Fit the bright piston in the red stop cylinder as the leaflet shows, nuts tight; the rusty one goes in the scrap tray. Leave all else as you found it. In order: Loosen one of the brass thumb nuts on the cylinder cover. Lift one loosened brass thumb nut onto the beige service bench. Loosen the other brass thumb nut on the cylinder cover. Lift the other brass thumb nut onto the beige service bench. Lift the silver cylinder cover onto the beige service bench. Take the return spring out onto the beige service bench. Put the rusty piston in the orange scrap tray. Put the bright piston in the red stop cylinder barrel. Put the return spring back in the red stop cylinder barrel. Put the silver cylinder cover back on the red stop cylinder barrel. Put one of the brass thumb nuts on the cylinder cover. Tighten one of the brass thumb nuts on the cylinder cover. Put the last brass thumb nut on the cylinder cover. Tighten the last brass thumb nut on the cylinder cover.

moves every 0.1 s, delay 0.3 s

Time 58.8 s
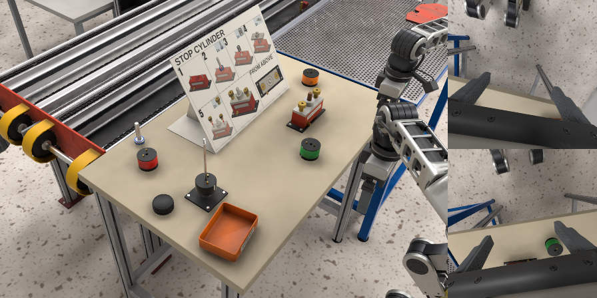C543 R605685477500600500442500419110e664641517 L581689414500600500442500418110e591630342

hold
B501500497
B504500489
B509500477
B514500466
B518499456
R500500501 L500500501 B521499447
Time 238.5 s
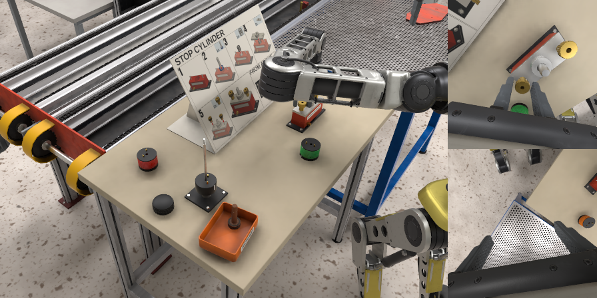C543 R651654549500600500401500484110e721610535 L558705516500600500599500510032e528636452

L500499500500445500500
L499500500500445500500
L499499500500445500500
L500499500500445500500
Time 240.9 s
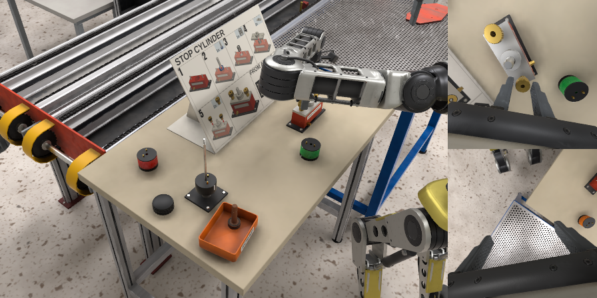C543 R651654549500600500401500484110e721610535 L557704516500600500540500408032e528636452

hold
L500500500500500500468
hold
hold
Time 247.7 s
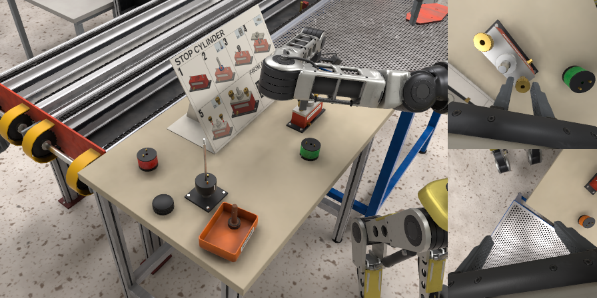C543 R651654549500600500401500484110e721610535 L558704516500600500520500402032e528636452

L500500500
hold
L500500500500501501468
hold
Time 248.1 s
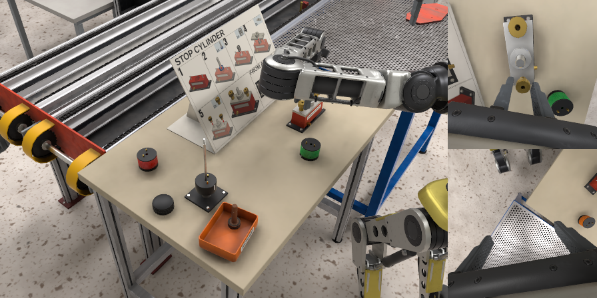C543 R651654549500600500401500484110e721610535 L558704516501600500556500417032e528636452

L500500500500500500500
hold
L499500501500512500500
L499500501500535500500
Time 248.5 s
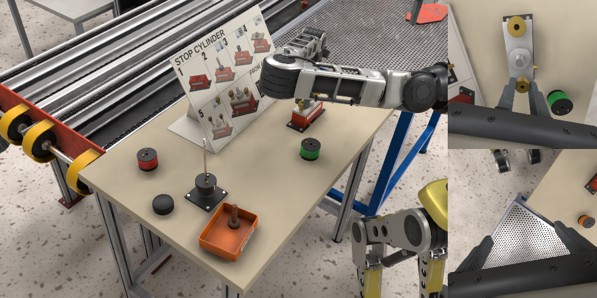C543 R651654549500600500401500484110e721610535 L558704516500600500555500417024e528635452

L499500501500550500500e499504498
L500500501500555500500
L500500501500556500500
L499500501500555500500
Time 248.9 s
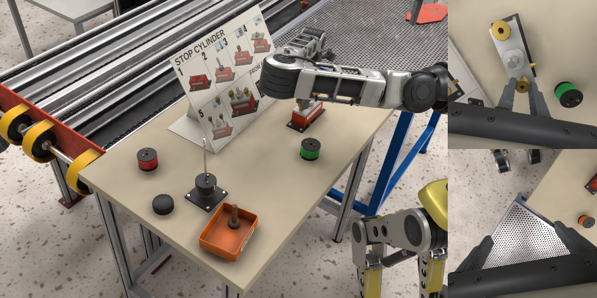C543 R651654549500600500401500484110e721610535 L558704516500600500514500401024e528636452

L499500500500555500500
L499500500500556500500
L500500501500556500500
L500500501500555500500
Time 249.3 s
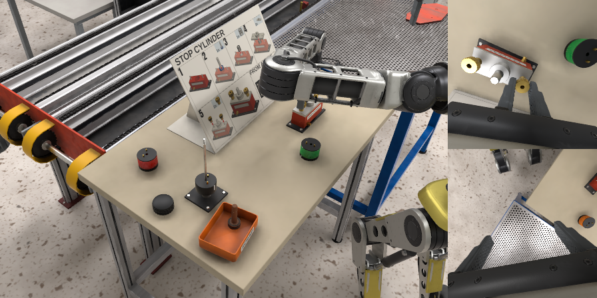C543 R651654549500600500401500484110e721610535 L558705516500600500436500423024e528636452

L499500501500555500500e500503501
L499500500500555500500
L499500500500555500500
L499500501500555500500
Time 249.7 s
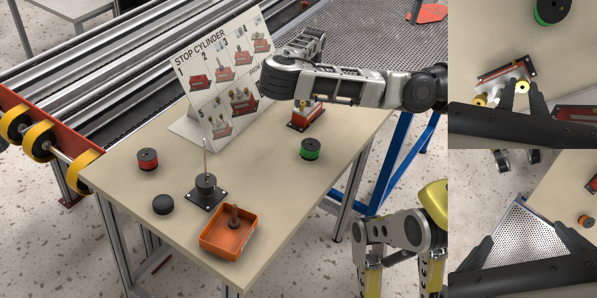C543 R651654549500600500401500484110e721610535 L558705516500600500400500507024e528636452

L499500501500555500500
L499500501500555500500
L499500500500555500500
L499500500500555500500e500503500
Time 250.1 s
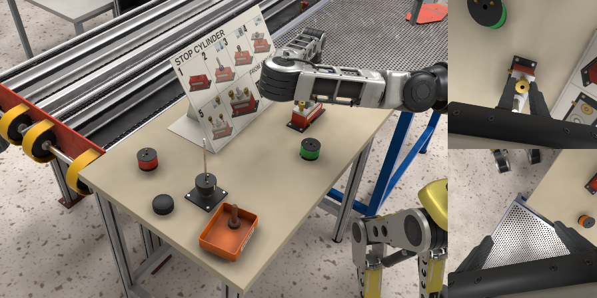C543 R651654549500600500401500484110e721610535 L558705516500600500431500572024e528636452

L499501501500555500500
L499501501500555500500
L499501501500555500500
L499501501500555500500
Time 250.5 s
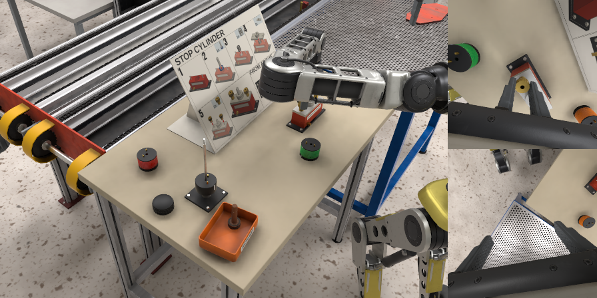C543 R651654549500600500401500484110e721610535 L558705516501600500518500598024e528637451

L499501501500555500500
L499501501500554500500e500501501
L499501501500554500500
L499501501500555500500
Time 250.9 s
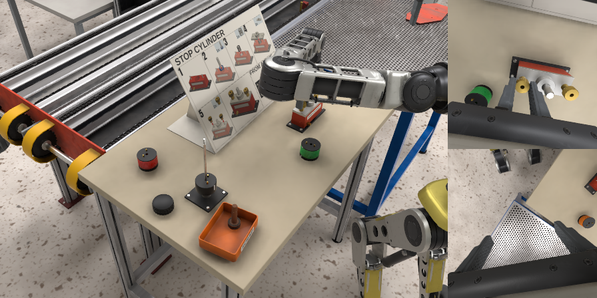C543 R651654549500600500401500484110e721610535 L558705516501600500585499553024e528636452

L499501501500543500500
L499501501500520500500
L499501501501505500500
hold
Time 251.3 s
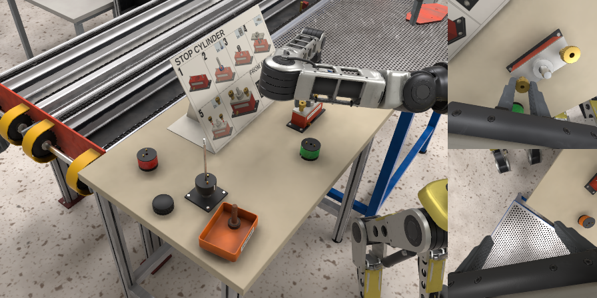C543 R651654549500600500401500484110e721610535 L558705516500600500599499490024e528636452

hold
L499501501500499500510
L499501501500499500509
hold
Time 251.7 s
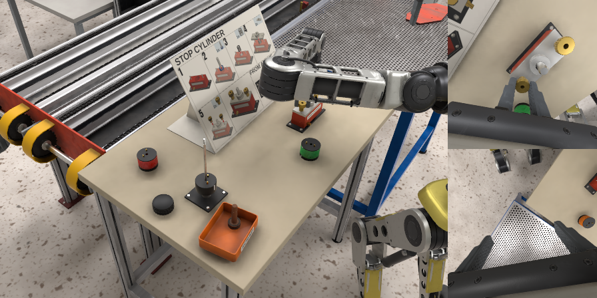C543 R651654549500600500401500484110e721610535 L558705516500600500599500485024e528636452

hold
L501499499500488500500
L501499500500465500500
L500500500500450500500e500502500
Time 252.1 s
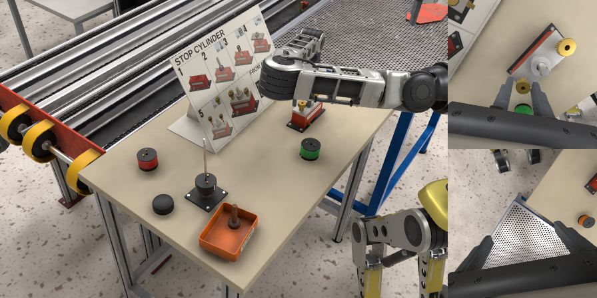C543 R651654549500600500401500484110e721610535 L557705516500600500599500486033e528636452

L500500500500446500500
L500500500500445500500
L500500500500445500500
L500500500500445500500
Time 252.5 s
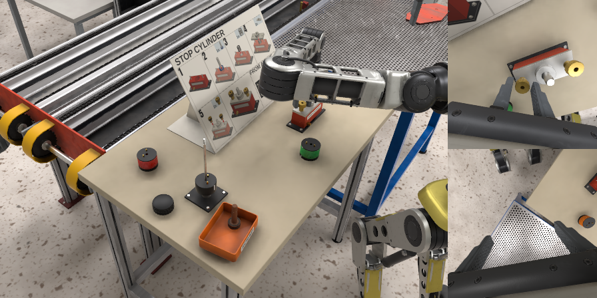C543 R651654549500600500401500484110e721610535 L558705516501600500587499549033e528637452

L500500500500445500500e500501500
L500500500500445500500
L500500500500445500500
L500500500500445500500
